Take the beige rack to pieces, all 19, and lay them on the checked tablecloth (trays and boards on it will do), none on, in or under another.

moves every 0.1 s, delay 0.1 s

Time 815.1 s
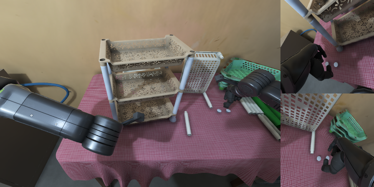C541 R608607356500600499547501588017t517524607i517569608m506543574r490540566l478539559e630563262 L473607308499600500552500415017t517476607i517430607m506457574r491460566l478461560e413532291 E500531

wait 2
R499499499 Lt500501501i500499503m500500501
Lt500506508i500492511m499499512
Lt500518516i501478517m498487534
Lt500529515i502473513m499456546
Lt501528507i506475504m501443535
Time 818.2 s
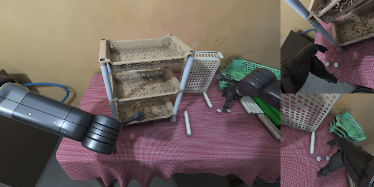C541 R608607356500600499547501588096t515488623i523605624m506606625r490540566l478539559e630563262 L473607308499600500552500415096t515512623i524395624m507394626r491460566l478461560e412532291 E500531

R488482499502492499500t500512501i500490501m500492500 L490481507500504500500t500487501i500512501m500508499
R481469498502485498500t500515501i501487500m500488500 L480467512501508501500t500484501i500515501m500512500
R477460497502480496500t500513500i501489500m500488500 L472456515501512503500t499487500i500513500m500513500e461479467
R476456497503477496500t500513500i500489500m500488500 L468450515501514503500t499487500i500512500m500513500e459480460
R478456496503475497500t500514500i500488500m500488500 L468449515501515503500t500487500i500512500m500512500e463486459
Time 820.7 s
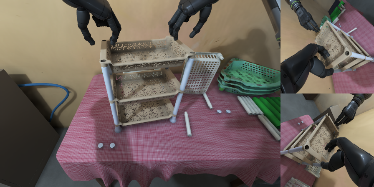C541 R539529359493594533402500480044t515518624i524576626m506576625r490540566l479539560e588529295 L474530345492594532403500477044t515483624i524424625m506424625r490460566l479461560e404517279 E500531

R501499498
hold
R501501500 L500501500
R501505502500499500500 L500505502
R500510503 L500509503
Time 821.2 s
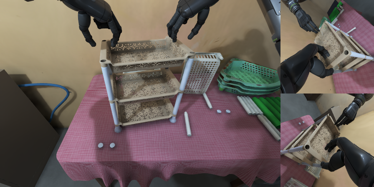C540 R539530359493594533402500479044t515518624i524576626m506576625r490540566l479539560e587530295 L474530345493594534402500479044t515483624i524424625m506424625r490460566l479461560e403518279 E500531

R500516505e504508501 L499515505e497506503
R500519506 L499519507e497507501
R500516505 L499516505
R499512503 L499511503
R499505500 L499505501
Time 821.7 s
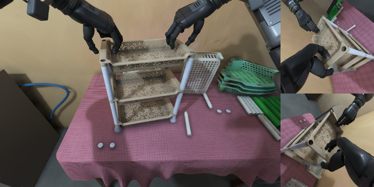C541 R539538362493594533402500478044t515518624i524576626m506576625r490540566l479539560e588534296 L474538348493594533402500479044t515483624i524424625m506424625r490460566l479461560e402521280 E500531

hold
hold
R501499499t500502500i500497500m500497500 Lt500497500i500503500m500502500
Rt500505500i500495500m500495500 Lt500495500i500505500m500505500
Ri500495500 Lt500495500i500505500
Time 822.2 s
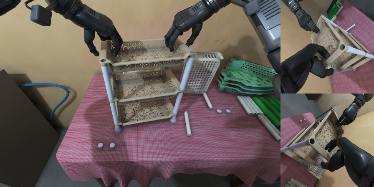C541 R539540362493594533402500478043t515518624i524576626m506575625r490540566l479539560e589535296 L474540349493594534402500479043t515482624i524424625m506424625r490460566l479461560e402522280 E500531

Rt500504500i500494500m500495500 Lt500496500i500505500m500504500
Rt500504500i500494500m500495500 Lt500496500i500505500m500504500
Rt500504500i500494500m500495500 Lt500496500i500505500m500504500
Rt500504500i500494500m500495500 Lt500496500i500505500m500504500
Rt500504500i500494500m500495500 Lt500496500i500505500m500504500
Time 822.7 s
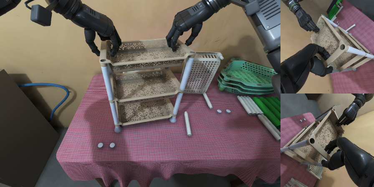C541 R539540363493594533402500478027t515525624i524566626m506567625r490540566l479539560e589535296 L474540349493594534402500479028t515475624i524433625m506432625r490460566l479461560e402522280 E500531

Rt499505500i500494500m500495500 Lt500495500i500505500m500504500
Rt499505500i500494500m500495500 Lt500495500i500505500m500505500
Rt500505500i500499499m500495500 Lt500495500i500500499m500505500
Rt500499500m500495500 Lt500500499i500500499m500505500
Rt500505498i499494498m500499499r500500499 Lt500498499i500504499m500501500
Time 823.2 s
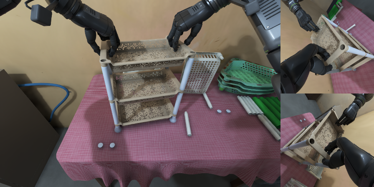C541 R538540362493594533402500478017t515529625i524561626m506560626r490540566l479539560e589535296 L474540349493594534402500479017t515470625i524437626m506438625r490460566l479461560e402522280 E500531

Rt501510497i499492498m500497498r500500497l500500498 Lt500493498i499507499m500502498r500500499l500500499
Rt501514496i498491498m500495497l501500497 Lt501489497i499508498m499504497r500500497l500500497
Rt501512497r500500497 Lt501488497m499505498l501500497
Rt500511497r500500497l501501497 Lr500500497
Rm499495498r500500497 Li499507498r500500497l501499498
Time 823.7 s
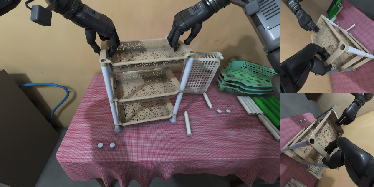C541 R538540362493594533402500478014t516531624i524561626m507560625r490540563l479539557e589535296 L474540349493594534402500479014t516468624i524438625m506439625r490460564l479461557e402522280 E500531

Rr500500497l500500498 Lr500500497l500500498
Rr500500497l500500498 Lt500490497r500500497l500500498
Lr500500497l500500498
Rr500501498l500501498
Lr500499498l500499498
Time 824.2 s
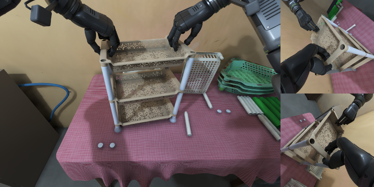C541 R538540362492594533402500478014t515531624i524561626m506560625r490540558l479540553e589535296 L474540349493594534402500479014t516467624i524438625m506439625r491460559l479460553e402522280 E500531

L501498498
R501499498r499501498l500501499
Lr499499499l500499499
hold
Rt500511497r500502499l500500499
Lt499491498m500505498r500499499
L500498499
R501498499 L500497499
R501494499 L500494499
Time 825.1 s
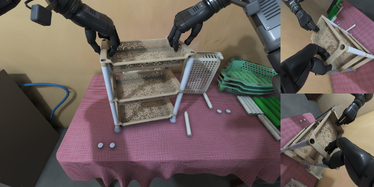C541 R539540362492594533402500478014t515531624i523561626m506560625r490543556l478541551e589535296 L474540349493594534402500479014t515468624i524438625m506439625r490458556l478459551e402522280 E500531

R500490498 L500490498
R500484498 L499484498
R500478498 L499478498
R500476499 L500476499
R500478499 L500478499
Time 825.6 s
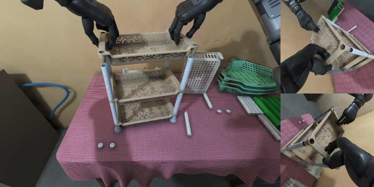C541 R539532362492594533402500478014t515531624i523561626m506560625r490543556l478541551e586531296 L474532348493594534402500479014t515468624i524438625m506439625r490458556l478459551e404519280 E500531

R500485499 L500485499
R500492498
Rt499511498i499492498
hold
L500498498
hold
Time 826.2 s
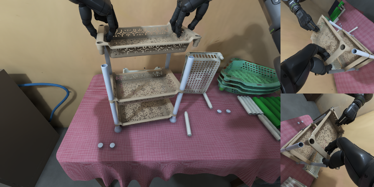C541 R539527362492594533402500478015t515530625i524561626m506560625r490543556l478541551e582525295 L474527349493594534402500479014t515468624i524438625m506439625r490458556l478459551e406517281 E500531

hold
L500498498
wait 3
R503494496500501500500 L502494497
R507489492500502500500 L505488495500502501500
R514483482501503499500 L512483490500504500500e511488501
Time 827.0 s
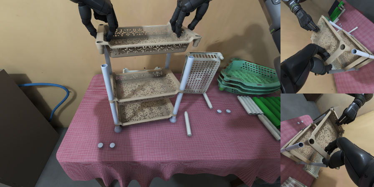C541 R539527362492594533402499479015t515530625i524561626m506560625r490543556l478541551e582525295 L474526348493594534402500479014t515468624i524438625m506439625r490458556l478459551e407516280 E500531

R522482473501504499500 L520482484500504500500
R530485466500505500500 L527485477500504501500
R534492462500505500500e542509483 L533491472500505501500
R539498458500505499500 L538498469500505501500
R543502455500504499500 L542502465500504500500
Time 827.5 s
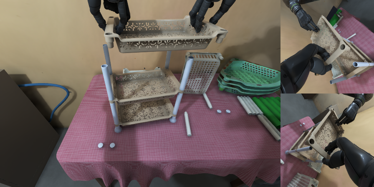C541 R551520349495594534401499486015t515530625i524561626m506560625r490543556l478541551e598527289 L486520340495594534401500487014t515468624i524438625m506439625r490458556l478459551e412511281 E500531

R547507454499504500500 L545506463500504500500e514492502
R549512454499504500500 L548511463500504500500e518491503
R551518457499503499500 L550518465500503500500e522492505
R552523461499502499500 L551524468499503500500e526494507
R551530467499502499500 L550530473499503500500e531496509
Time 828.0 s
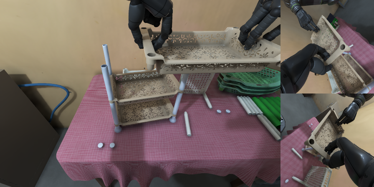C540 R577525326497594535400499494015t514530625i524561626m506560625r490543556l478541551e623539272 L511525322498594535400500493014t515468624i524438625m506439625r490458556l478459551e420507282 E500531

R551535473 L549535478500502500500e533499510
R549540480500501499500 L548541483e537502511
R547545485500501499500 L547545488500501500500e539506512
R544549491 L544549494e540510512
R542552496500501499500 L542553498500501500500e540515512
